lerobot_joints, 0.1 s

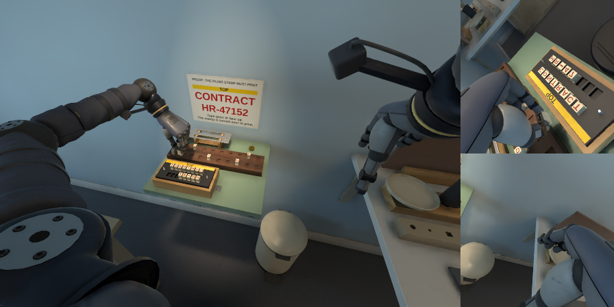R joints 117 27 -80 120 -95 99 -89, 424 -38 1128, 0 0 -100, 100 0 0, 96, tips 15 -12 123, 21 106 124, 4 106 125, -13 107 122, -28 104 102. L joints 66 78 -68 78 123 -86 -89, 453 462 900, 0 0 -100, -6 100 -1, 2, tips 15 -35 125, 16 -60 125, 6 -44 67, -10 -41 60, -21 -40 54. Torso joints 636. Camera 121 43 1352, 62 38 -69, 52 -85 0
{"right_j1.pos": 117.4, "right_j2.pos": 27.5, "right_j3.pos": -80.1, "right_j4.pos": 119.8, "right_j5.pos": -94.7, "right_j6.pos": 98.9, "right_j7.pos": -88.8, "right_grip.pos": 100, "right_thumb_x.pos": 14.9, "right_thumb_y.pos": -12.0, "right_thumb_z.pos": 123.1, "right_index_x.pos": 21.1, "right_index_y.pos": 105.6, "right_index_z.pos": 124.2, "right_middle_x.pos": 3.9, "right_middle_y.pos": 106.3, "right_middle_z.pos": 125.3, "right_ring_x.pos": -12.5, "right_ring_y.pos": 106.7, "right_ring_z.pos": 121.6, "right_little_x.pos": -28.2, "right_little_y.pos": 104.3, "right_little_z.pos": 102.2, "left_j1.pos": 66.2, "left_j2.pos": 78.4, "left_j3.pos": -68.2, "left_j4.pos": 78.5, "left_j5.pos": 123.0, "left_j6.pos": -86.1, "left_j7.pos": -89.2, "left_grip.pos": 2, "left_thumb_x.pos": 14.9, "left_thumb_y.pos": -34.8, "left_thumb_z.pos": 124.8, "left_index_x.pos": 15.5, "left_index_y.pos": -60.2, "left_index_z.pos": 125.4, "left_middle_x.pos": 6.3, "left_middle_y.pos": -43.7, "left_middle_z.pos": 67.0, "left_ring_x.pos": -9.8, "left_ring_y.pos": -41.0, "left_ring_z.pos": 59.6, "left_little_x.pos": -21.4, "left_little_y.pos": -40.1, "left_little_z.pos": 53.5, "t1.pos": 636.2}

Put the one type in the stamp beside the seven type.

{"right_j1.pos": 117.4, "right_j2.pos": 27.5, "right_j3.pos": -80.1, "right_j4.pos": 119.8, "right_j5.pos": -94.7, "right_j6.pos": 98.9, "right_j7.pos": -88.8, "right_grip.pos": 100, "right_thumb_x.pos": 14.9, "right_thumb_y.pos": -12.0, "right_thumb_z.pos": 123.1, "right_index_x.pos": 21.1, "right_index_y.pos": 105.6, "right_index_z.pos": 124.3, "right_middle_x.pos": 3.9, "right_middle_y.pos": 106.3, "right_middle_z.pos": 125.3, "right_ring_x.pos": -12.6, "right_ring_y.pos": 106.7, "right_ring_z.pos": 121.6, "right_little_x.pos": -28.2, "right_little_y.pos": 104.3, "right_little_z.pos": 102.2, "left_j1.pos": 68.7, "left_j2.pos": 74.8, "left_j3.pos": -69.9, "left_j4.pos": 77.9, "left_j5.pos": 120.5, "left_j6.pos": -97.7, "left_j7.pos": -103.1, "left_grip.pos": 0, "left_thumb_x.pos": 15.8, "left_thumb_y.pos": -42.2, "left_thumb_z.pos": 122.8, "left_index_x.pos": 16.5, "left_index_y.pos": -53.4, "left_index_z.pos": 123.5, "left_middle_x.pos": 6.3, "left_middle_y.pos": -43.7, "left_middle_z.pos": 66.8, "left_ring_x.pos": -9.9, "left_ring_y.pos": -41.1, "left_ring_z.pos": 59.5, "left_little_x.pos": -21.0, "left_little_y.pos": -40.0, "left_little_z.pos": 53.4, "t1.pos": 635.8}
